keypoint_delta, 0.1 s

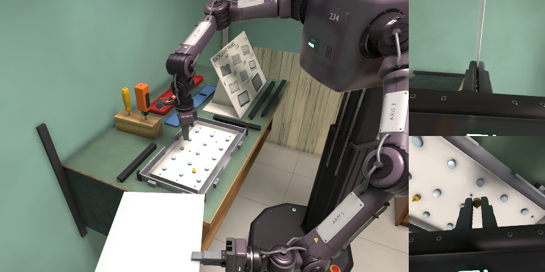R -77 678 926, 0 100 0, -22 0 98, 13. L -26 688 423, -100 0 5, 0 -100 0, 1. Base. Camera 755, -1 59 81, 100 1 0

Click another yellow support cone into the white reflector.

R512515493499499512501499486 L500500500500503500500494500
